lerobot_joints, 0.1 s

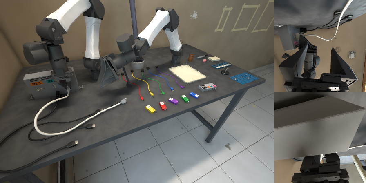R joints -50 -17 132 57 81 -50, 182 -455 60, 22 0 -98, 0 100 0, 14. L joints 68 41 82 -13 75 -25, 276 -310 102, 9 -94 -32, 95 -2 32, 75. Camera 772 -369 437, -70 34 -62, 42 91 3
{"right_j1.pos": -50.3, "right_j2.pos": -17.1, "right_j3.pos": 132.0, "right_j4.pos": 56.9, "right_j5.pos": 80.6, "right_j6.pos": -49.5, "right_grip.pos": 19, "left_j1.pos": 68.1, "left_j2.pos": 40.8, "left_j3.pos": 82.2, "left_j4.pos": -13.3, "left_j5.pos": 74.6, "left_j6.pos": -25.2, "left_grip.pos": 100}

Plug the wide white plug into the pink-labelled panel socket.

{"right_j1.pos": -50.6, "right_j2.pos": -17.1, "right_j3.pos": 132.0, "right_j4.pos": 57.2, "right_j5.pos": 80.5, "right_j6.pos": -49.7, "right_grip.pos": 5, "left_j1.pos": 68.1, "left_j2.pos": 40.8, "left_j3.pos": 82.2, "left_j4.pos": -13.3, "left_j5.pos": 74.6, "left_j6.pos": -25.2, "left_grip.pos": 100}
